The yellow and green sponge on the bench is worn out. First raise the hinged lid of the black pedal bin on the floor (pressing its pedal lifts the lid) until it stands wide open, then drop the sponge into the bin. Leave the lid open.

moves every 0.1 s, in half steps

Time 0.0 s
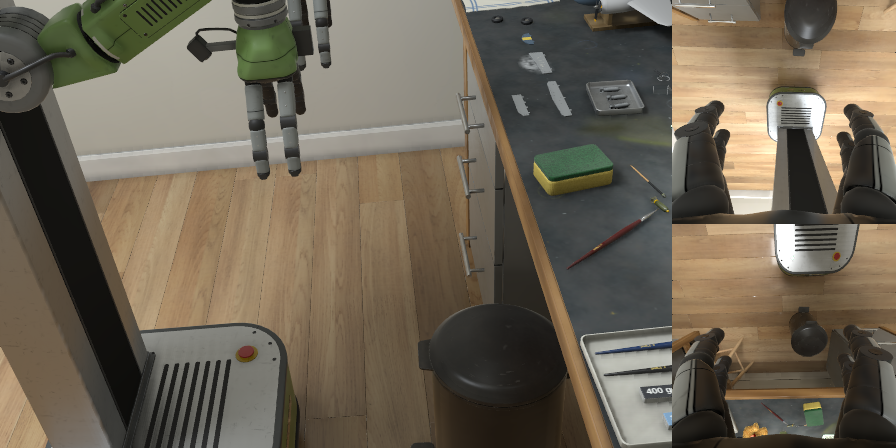C536 R472620461500600500502500600126t518426647i518574647m482574647r482426647e400585458 L480620532500600500499500400126t518574647i518426647m482426647r482574647e412584555

L498500500t500499500i500501500m500501500r500499500
R517502504 L501518494501502496500t500495500i500505500m500505500r500495500
R549506512 L504548484505506489500r500495500
R576510519e538502503 L508576475508508485500t500495500i500505500m500505500r500495500e485560502
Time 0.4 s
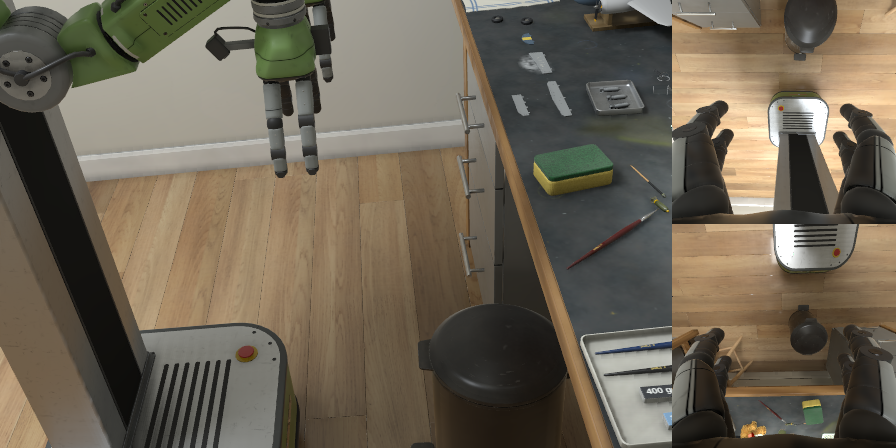C536 R479622462499600500501500600126t518426647i518574647m482574647r482426647e405586458 L481628530505600503496503400122t518569647i518431647m482431647r482569647e411589555

R593512523e533488502 L510592469511510482500t500497500i500504500m500504500r500496500e482560506
R591510522e540482504 L510600467511512480500t500497500i500505500m500505500r500495500e480560507
R574506518 L510600467510512478500t500497500i500504500m500504500r500496500
R547502511 L508600467508512477500t500497500i500504500m500504500r500496500
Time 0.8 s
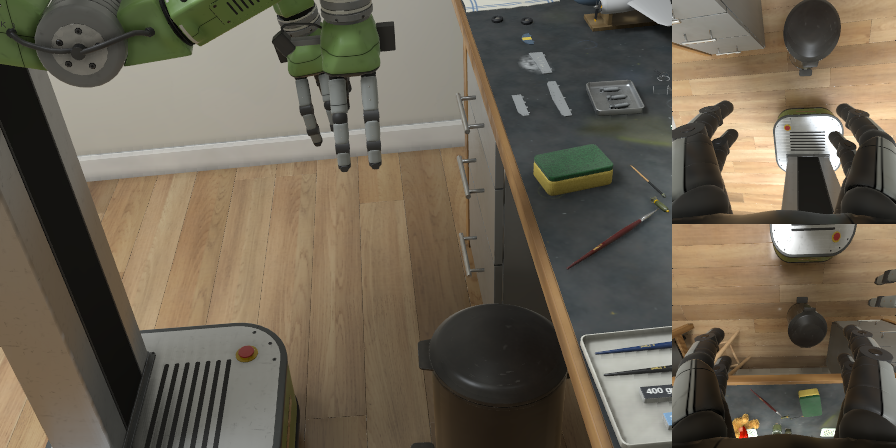C536 R497624466498600500501500600126t518426647i518574647m482574647r482426647e422581459 L484650523519598510489513401112t518565647i518436647m482436647r482563647e408602556

R517500504 L506602467508512477500t500497500i500504500m500504500r500496500
R500498500 L506602467510512478500t500497500i500504500m500504500r500496500
L506600468510512478500t500497500i500504500m500504500r500496500
L508602467508514477500t500497500i500504500m500504500r500496500
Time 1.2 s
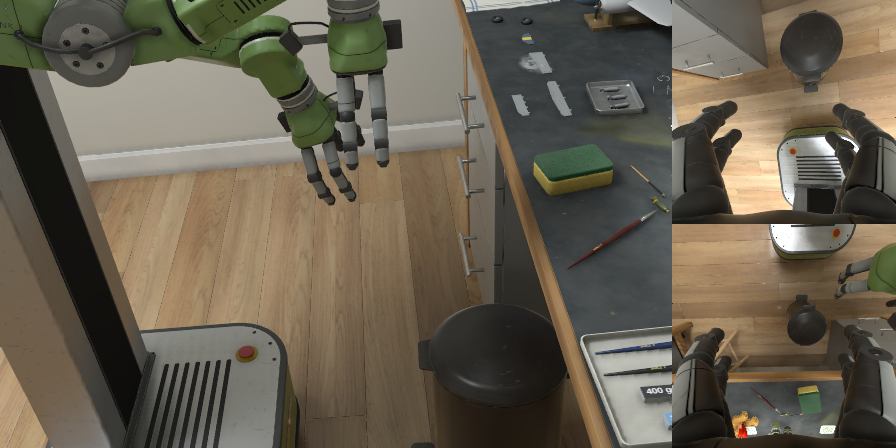C536 R497624467500600500501500600126t518426647i518574647m482574647r482426647e424581460 L487672516535592516483523404104t518561647i518441647m482441647r482559647e407609557

L508602467507514479500t500497500i500504500m500504500r500496500
L508602469509514480500t500497500i500504500m500504500r500496500
L510602469510512478500t500497500i500504500m500504500r500496500
L507596471507512479500t500496500i500504500m500504500r500496500
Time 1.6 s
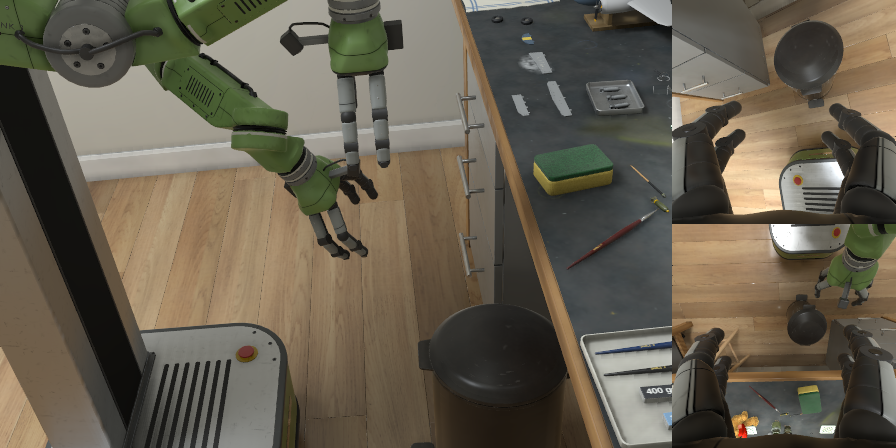C536 R498624467500600500501500600126t518426647i518574647m482574647r482426647e424581460 L490695509551584519479534408095t518557647i518446647m482446647r482554647e411613552

L504582474506512483500t500496500i500504500m500504500r500496500
L504556484505508489500t500496500i500504500m500504500r500496500
Re514542501 L501522494t500497500i500505500m500505500r500495500e509500488
L498504500499502498500t500497500i500505500m500505500r500495500
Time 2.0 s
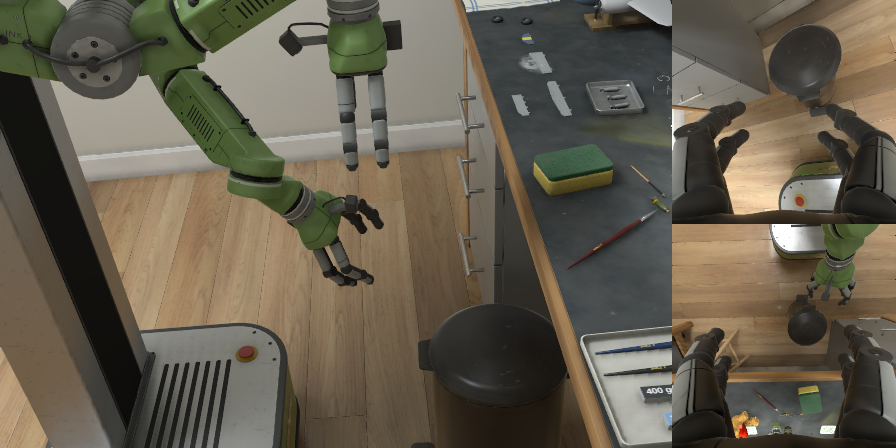C536 R498624466500600500502500600126t518426647i518574647m482574647r482426647e425585460 L491704506557580519477538410086t518553647i518451647m482451647r482549647e415614546

Lt500496500i500505500m500505500r500495500
Lt500496500i500505500m500505500r500495500
Lt500496500i500505500m500505500r500495500
Lt500496500i500505500m500505500r500495500
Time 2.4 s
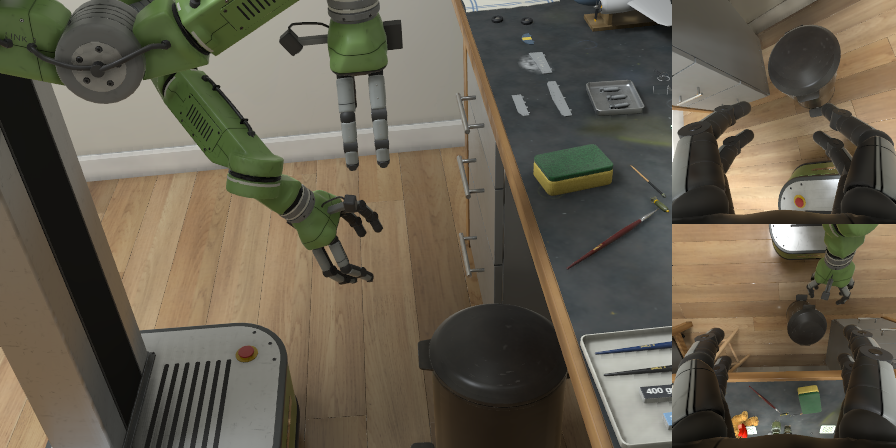C536 R498624467500600500502500600126t518426647i518574647m482574647r482426647e425587460 L490704506557580519477537410075t518548647i518456647m482456647r482544647e415615546

Lt500496500i500505500m500505500r500495500
Lt500496500i500505500m500505500r500495500
R498498501 Lt500496500i500505500m500505500r500495500
Lt500495500i500505500m500505500r500495500
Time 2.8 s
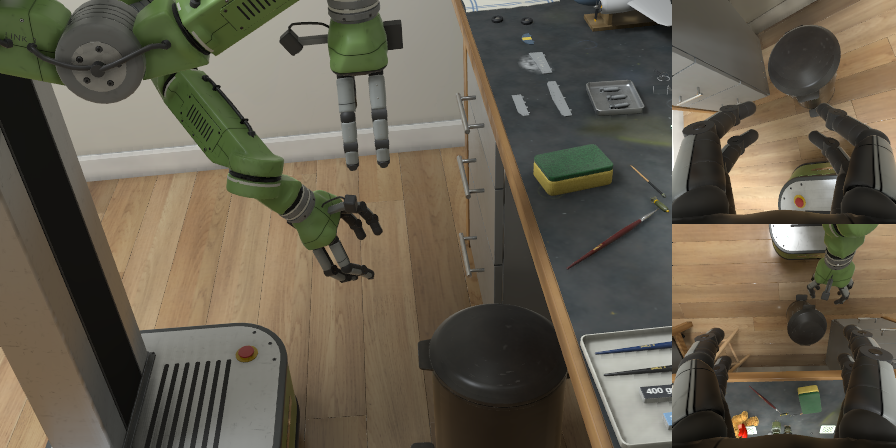C536 R498624467500600500502500600126t518426647i518574647m482574647r482426647e425587460 L491704506557580519477537410066t518543647i518461647m482461647r482539647e415615546

Lt500495500i500505500m500505500r500495500
Lt500495500i500505500m500505500r500495500
Lt500495500i500505500m500505500r500495500
R498502501 L500502500t500495500i500505500m500505500r500495500
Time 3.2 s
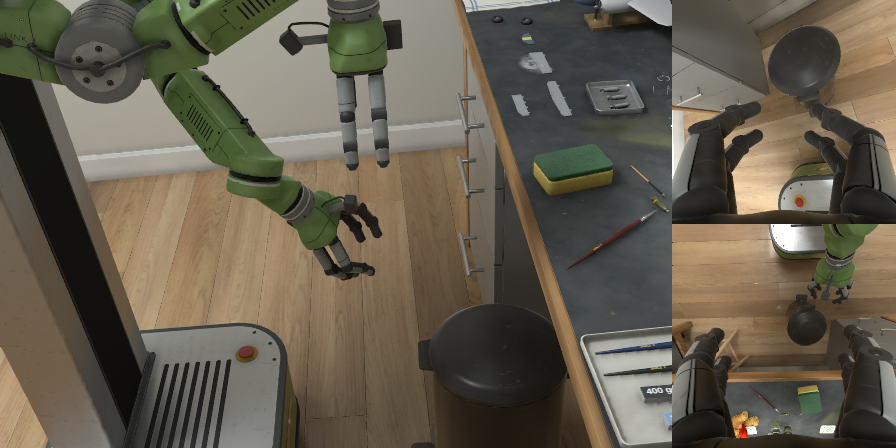C536 R498624467500600500502500600126t518426647i518574647m482574647r482426647e425586460 L491704506557580519477537410053t518537647i518468647m482468647r482532647e415615546

R498510501 L500508500t500495500i500505500m500505500r500495500e500508498
R498518500e500520500 L498518501t500495500i500505500m500505500r500495500e500520502
R498526500e500528500 L498526501t500495500i500505500m500505500r500495500e498530501
R498532501e500534500 L498532500t500495500i500505500m500505500r500495500e500536502
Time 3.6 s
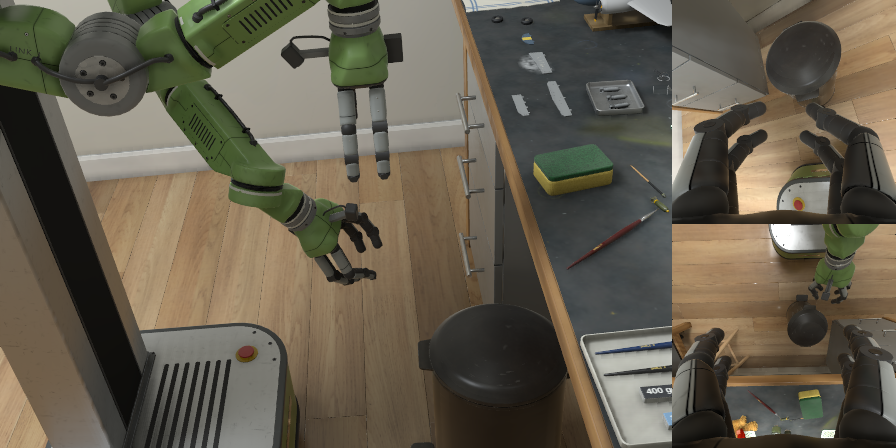C536 R497629467500600500502500600126t518426647i518574647m482574647r482426647e425591460 L491709506557580519477537410041t518530647i518473647m482473647r482527647e415618546

R498538501e500540500 L500540500t500494500i500505500m500505500r500495500e500542500
R500546500e500546500 L500546502t500494500i500505500m500505500r500495500e500548500
R500552500e500552500 L498552501t500494500i500505500m500505500r500495500e502548499
R498554501e500554500 L498554500t500494500i500505500m500505500r500495500e503546495
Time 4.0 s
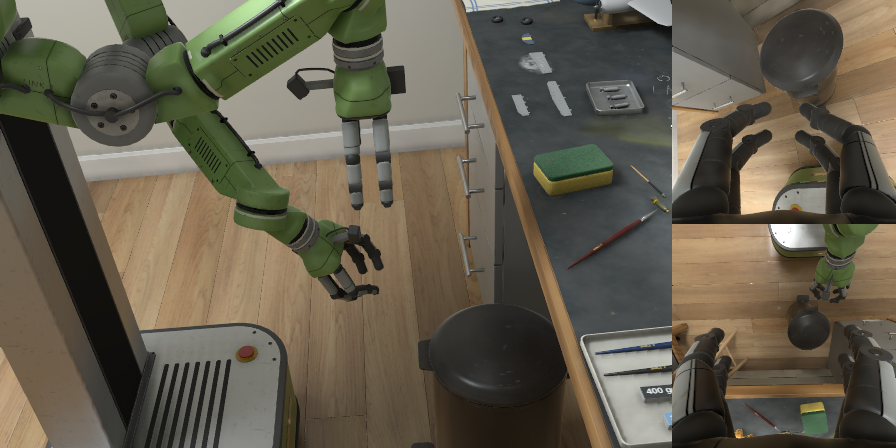C536 R498640467500600500502500600126t518426647i518574647m482574647r482426647e425601460 L490720506557580519477538410028t518523647i518479647m482479647r482521647e415628546

R498550501e498550500 L500550500t500494500i500505500m500505500r500495500e503546497
R498546501e500548500 L500546500t500494500i500505500m500505500r500495500e502546499
R498544501e500546500 L498544501t500494500i500505500m500505500r500495500e500544500
R498542501e500544500 L498542501t500494500i500506500m500506500r500494500e500542500
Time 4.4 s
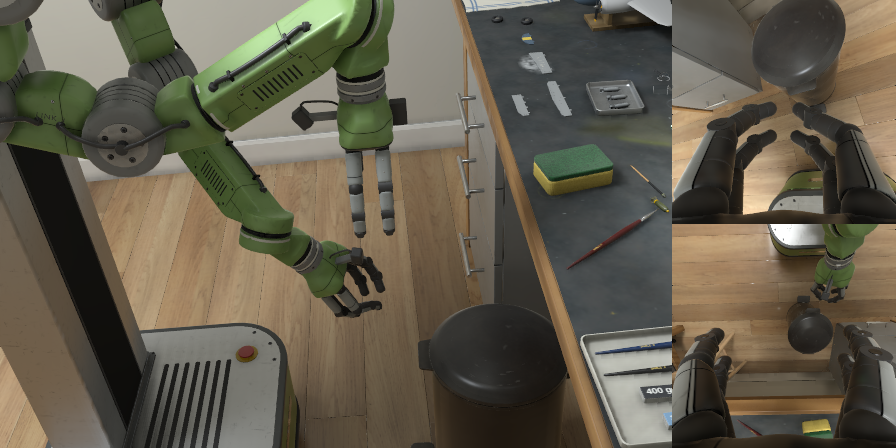C536 R498649467500600500502500600126t518426647i518574647m482574647r482426647e425612460 L491730506557580519477538410016t518516647i518484647m482484647r482516647e415638546

R498540500e500540500 L498538500t500494500i500506500m500506500r500494500e500542500
R498540500e500542500 L500540500t500494500i500506500m500506500r500494500e500542500
R498542501e500544500 L500544500t500494500i500506500m500506500r500494500e500542500
R500540502e500542500 L500540500t500494500i500506500m500506500r500494500e500544500
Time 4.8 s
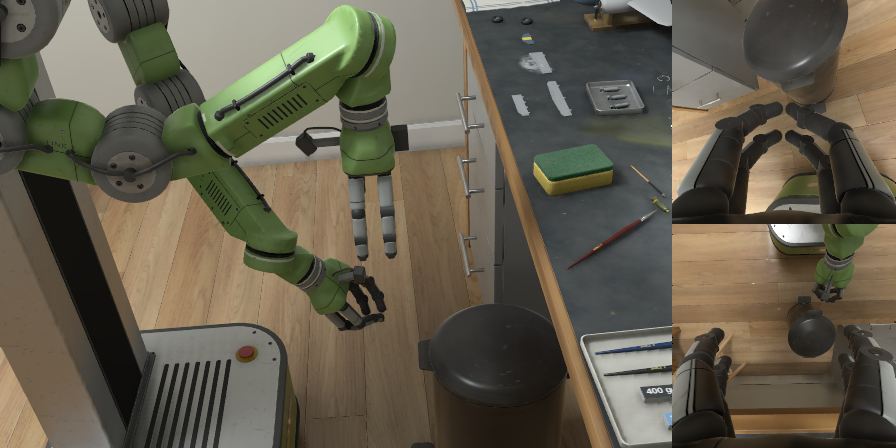C536 R497660467500600500502500600126t518426647i518574647m482574647r482426647e425621460 L491740506557580519477537410000t518508647i518492647m482492647r482508647e415648545

R500542500e500542500 L498540501t500498499i500503499m500503499r500497499e500544502
R498542500e500544500 L498544501t500492497i500512495m500512495r500488495e500542500
R498540501e500542500 L500542500t500483491i500525486m500525486r500475486e500542500
R498540501e500542500 L500540500t500473483i500537474m500537474r500463474e500542500
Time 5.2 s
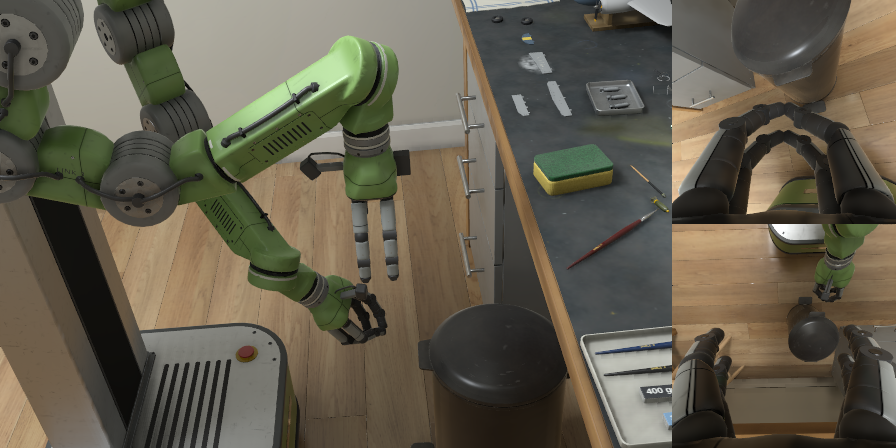C536 R497668467500600500502500600126t518426647i518574647m482574647r482426647e425630460 L491749506557580519477537410000t518505646i518495646m482495646r482505646e415657546

R498542500e500544500 L498542500t500477486i500532478m500532478r500468478e500542500
R500542500e500544500 L498542500t500485491i500523486m500523486r500477486e500544500
R500542502e500544500 L500540500t500492495i500513493m500513493r500487493e500544500
R498540501e500542500 L500540502t500500499i500502499m500502499r500498499e500542502
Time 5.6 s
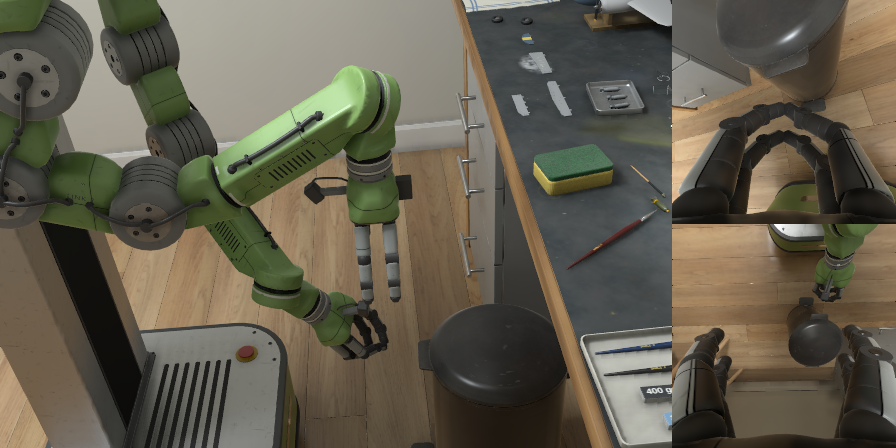C536 R498678467500600500502500600126t518426647i518574647m482574647r482426647e425640460 L491758506557580519477537410000t518505646i518495646m482495646r482505646e415667546

R498538500e500540500 L500540502m500502498r500498498e500542502
R498540500e500542500 L500540500t500499499i500502499m500502498r500498498e500542500
R498542501e500544500 L498542500e500542500
R500542502e500542500 L498542500e500542500
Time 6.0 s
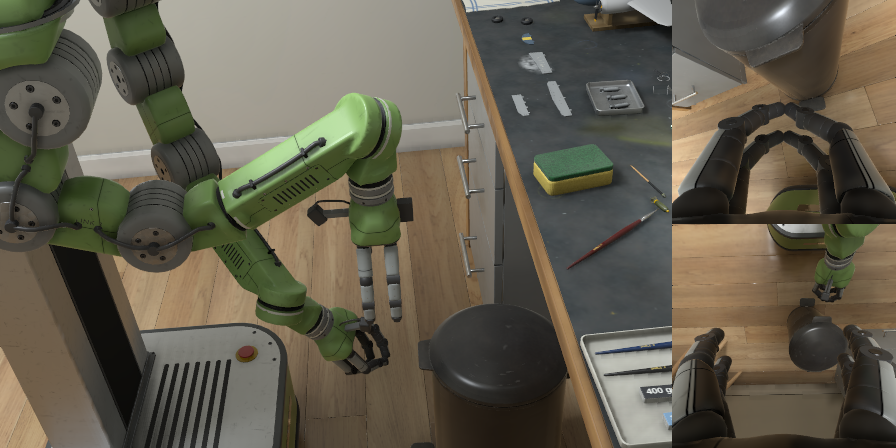C536 R497688467500600500502500600126t518426647i518574647m482574647r482426647e425649460 L490769506557580519477537410000t518507646i518494646m482493646r482507646e415676546

R500542500e500542500 L500542500e500542500
R498540500e500542500 L500540500e500542500
R498538500e500542500 L500540502e500542502
R498534501e500538500 L500534500e497542503
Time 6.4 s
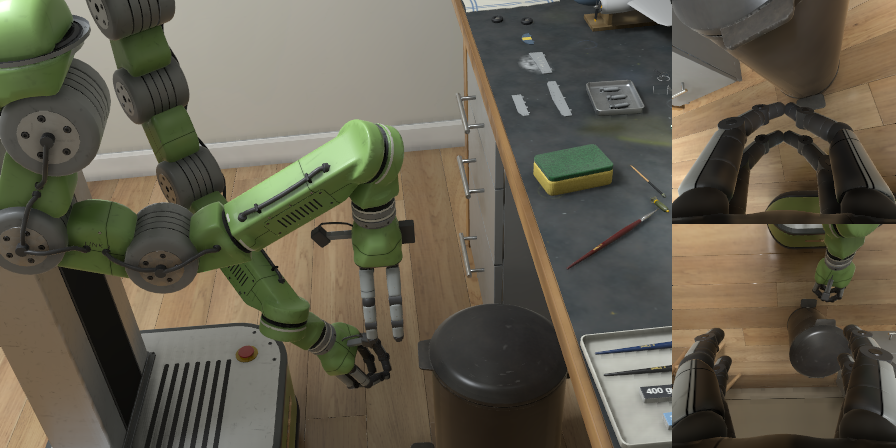C536 R497697467500600500501500600126t518426647i518574647m482574647r482426647e425659460 L491778506557580519477537410000t518507646i518494646m482493646r482507646e415685546

R500526502e502530500 L500526500e497540505
R500518500e502520500 L498518500e497526503
R498510500 L498510500e500512500
hold
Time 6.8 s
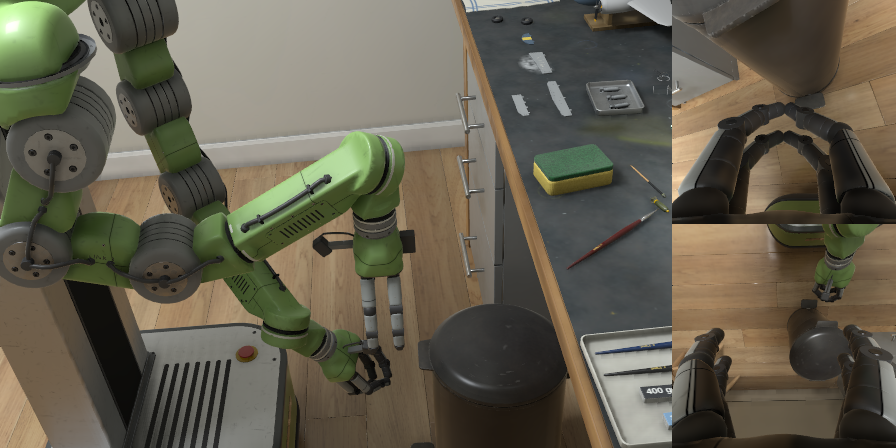C536 R497701467500600500501500600126t518426647i518574647m482574647r482426647e425663460 L490781506557580519477537410000t518507646i518494646m482493646r482507646e414691547

hold
hold
R525482508500498492500t500502500i500499500m500499500r500501500 L531502501m500503499
R548464514502494484500t500507500i500493500m500493500r500507500 L560502500r500497499
R559446519503492480500t500512500i500488500m500488500r500512500e535484507 L566496498
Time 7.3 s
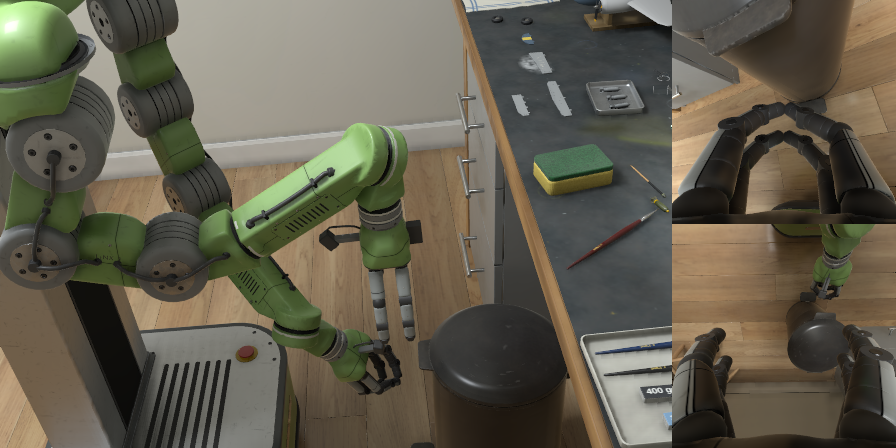C536 R503697468505600501500500600126t518429647i518571647m482571647r482429647e428663460 L497781506557580519477537410000t518507646i518494646m482493646r482507646e418691543

R562430523501494480500t500511500i500489500m500489500r500511500e539472510 L558488498
R559420527501494480500t500509499i500490499m500490499r500510499e543468510 L541474500e517496490
R560420525503494480500t500506500i500489500m500489500r500511500 L527464500
R560420525502494482500t500504500i500489500m500489500r500511500 L512456501
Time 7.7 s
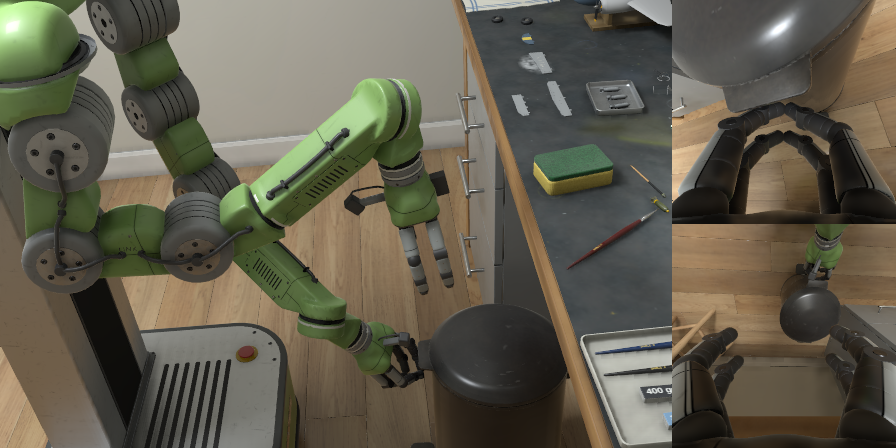C536 R517681473519598502494499600098t518442646i518557647m482557647r482443647e438656462 L507777505557580519477537410000t518507646i518494646m482493646r482507646e423690541

R562420525502494482500t500505500i500495500m500495500r500505500 L506448499
R562422525500494482500t500507500i500496500m500496500r500504500 L509438498t500497499
R564424524500494482500t500502500 L513430499500502498500m500504499r500496499
R567426523502496482500t500506500i500483499m500483499r500517499 L527418498503506495500
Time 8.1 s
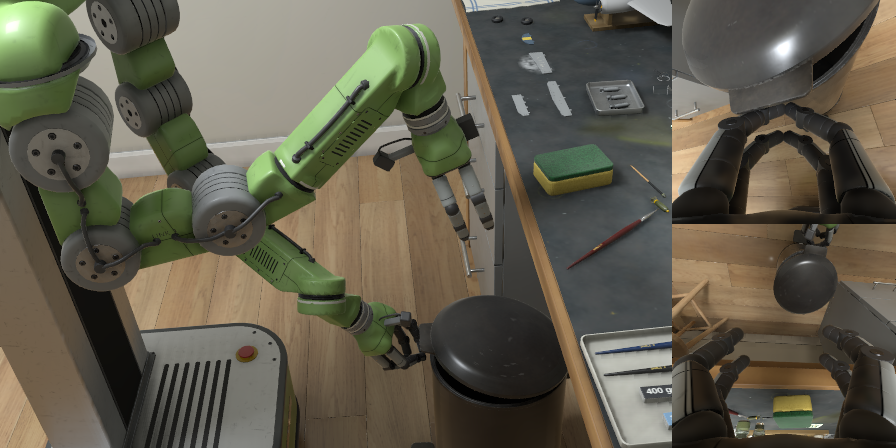C536 R532664479531595504490499599086t518448647i518550647m482550647r482450647e450648465 L508764505558580518477537410000t518507646i518494646m482493646r482507646e419689544

R567428521502496482500t500499500i500499500m500499500r500501500 L542412498504508491500
R571430522502494482500t500503500i500497500m500497500r500503500 L558412498505510487500
R575434521502494482500i500507500m500507500r500493500 L568420498508512483500
R580444518502494484500 L579432499510514478500
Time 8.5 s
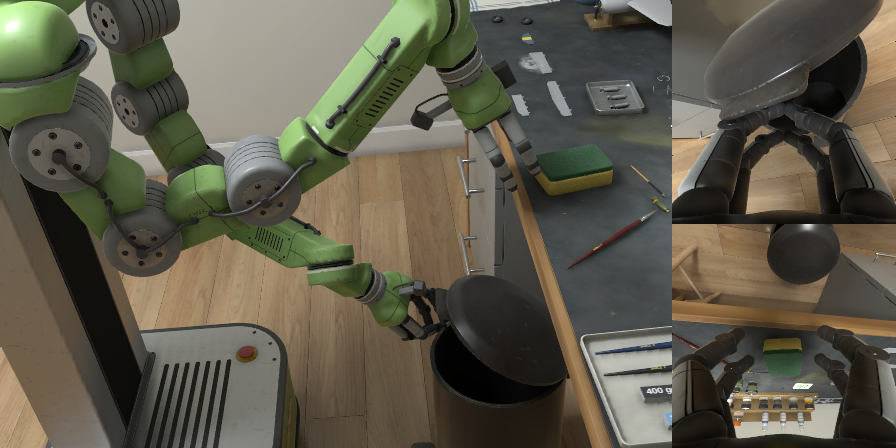C536 R546650483541591506486499599079t518450647i518545647m482545647r482455647e463640468 L518748505565574517474542413000t518507646i518494646m482494646r482506646e421687544

R583454514502496484500 L587442499510518476500
R574468508501498486500 L588450501512520474500
R557482504501498488500 L588450501511520474500
R529494501502498492500 L589450499510518476500
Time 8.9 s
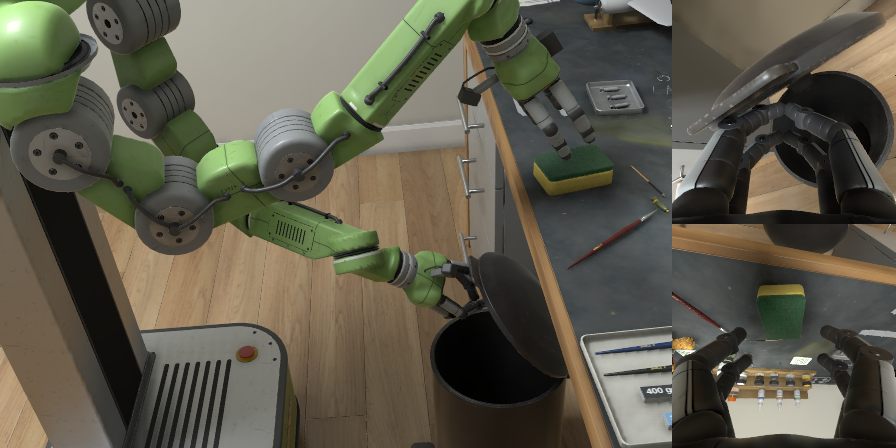C536 R563641485548587508484500599081t518451647i518548647m482548647r482452647e473633470 L538735505579560512472554421000t518507646i518494646m482494646r482506646e428686542

R508500500 L589450499510516478500
L591456498507514481500
L591464498506512485500
L581474497502508490500
